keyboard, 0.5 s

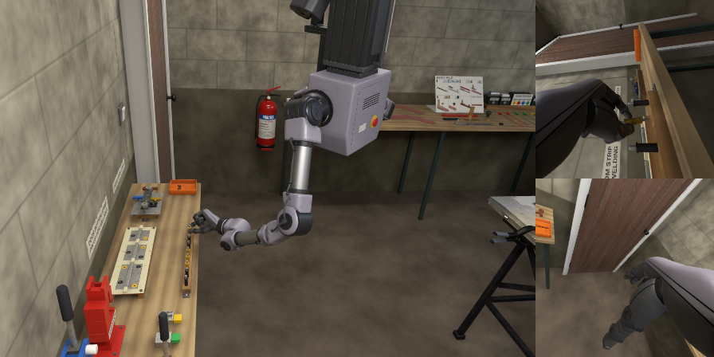R 196 676 2037, 0 100 0, -78 0 62, 96, tips 15 -12 123, 26 105 124, 5 106 125, -16 106 122, -40 102 103. L -253 975 1402, -91 42 -8, 23 32 -92, 0, tips 16 -36 124, 21 -58 125, 5 -44 66, -12 -42 58, -27 -39 53. Base. Camera 1892, 3 46 89, 100 -5 0

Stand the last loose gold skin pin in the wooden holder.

L> f4 s1 k4 l1
